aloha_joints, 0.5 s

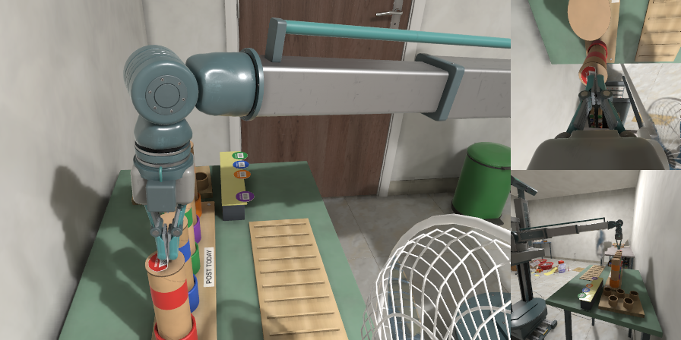R joints -17 98 264 265 -1 -94 107, 1001 290 225, 7 0 -100, -100 0 -7, 0. Torso joints 579. Base. Camera 923 722 599, -8 -85 -51, -100 9 0
[-0.300, 1.715, 0.264, 0.265, -0.019, -1.646, 1.870, 0.00, 0.579, 0.000, 0.000, 0.000]

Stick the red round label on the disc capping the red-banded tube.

[-0.298, 1.706, 0.266, 0.266, -0.016, -1.661, 1.868, 0.00, 0.579, 0.000, 0.000, 0.000]
